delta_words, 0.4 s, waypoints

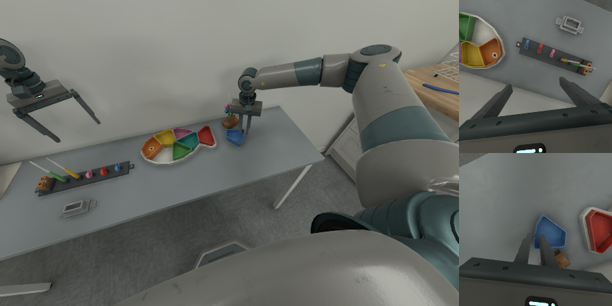R 73 544 556, 0 100 0, -98 0 18, 22. L -586 413 432, 0 100 0, -71 1 -71, 128. Base. Camera 604, 0 79 61, 100 0 0

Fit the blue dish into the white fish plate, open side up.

R down 29 near 1 L right 0 B500500500
